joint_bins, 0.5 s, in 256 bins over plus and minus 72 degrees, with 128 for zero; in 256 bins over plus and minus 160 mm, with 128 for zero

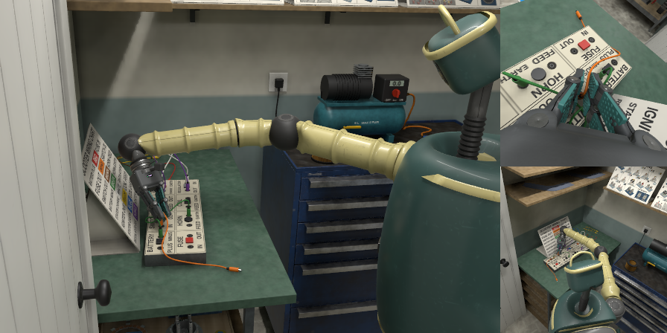R joints 93 13 78 49 -42 -106 -118, 844 16 82, -64 28 -71, 39 92 1, 11. Torso joints 594. Base. Camera 31 1132 813, 39 -84 -38, -90 -44 4

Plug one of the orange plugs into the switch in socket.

127 128 129 128 127 128 128 2 128 128 128 128
